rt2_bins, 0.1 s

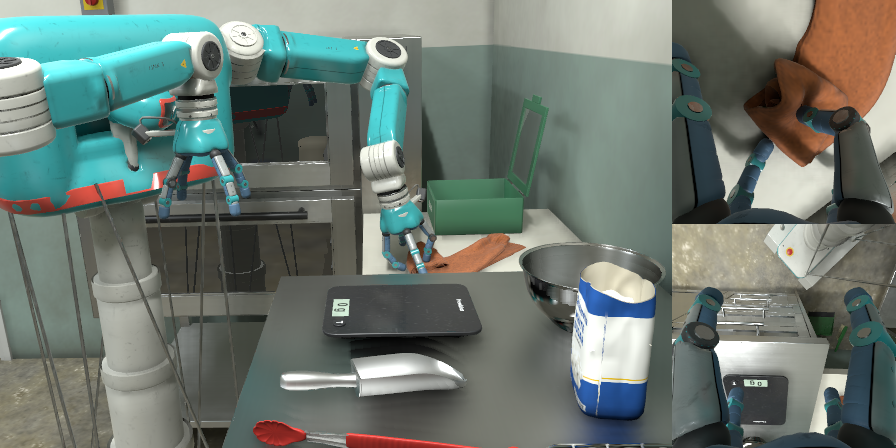R 290 15 220, 0 0 -100, 0 100 0, 126, tips 0 -73 123, 72 0 123, 0 72 123, -72 0 123. L 359 429 18, 17 22 -96, 59 76 27, 34, tips 0 24 123, 93 0 112, 0 -24 123, -91 0 113. Base. Camera 1098 -490 460, -69 66 -29, 70 71 -4

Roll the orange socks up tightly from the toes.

0 128 128 128 128 128 128 0 128 128 128 128 128 128 128 128 128 128 128 128 129 129 128 128 128 128 206 128 127 128 128 128 128 128 128 128 128 128 128 128 128 128
